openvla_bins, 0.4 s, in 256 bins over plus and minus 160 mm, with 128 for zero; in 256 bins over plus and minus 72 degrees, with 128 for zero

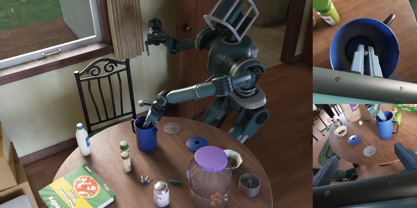R 13 -302 2026, 13 87 -47, -99 14 0, 110. L -55 110 1822, -43 66 62, 21 -60 78, 7. Base. Camera 1317, -5 -80 -60

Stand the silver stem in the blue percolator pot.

128 128 128 128 128 128 255 128 130 130 128 128 128 54 128 128 128
